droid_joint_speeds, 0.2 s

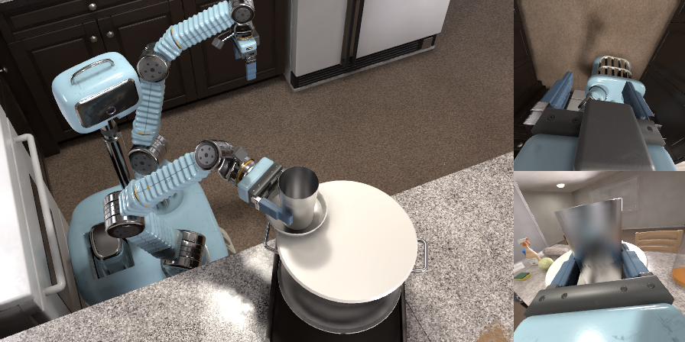R joints 30 -31 23 81 -72 51 -133, 286 -492 1228, 51 -86 4, -86 -51 1, 71. L joints -32 13 -11 59 -18 115 15, 425 202 960, 0 0 -100, 0 -100 0, 94. Torso joints 253. Camera -6 -1071 2223, 20 56 -81, 93 -37 -3

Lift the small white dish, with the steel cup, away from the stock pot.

[0.00, 0.01, 0.01, -0.02, 0.01, 0.01, -0.01, 0.00, 0.00, 0.00, 0.00, 0.00, 0.00, 0.00, 0.00, 0.00, 0.000]
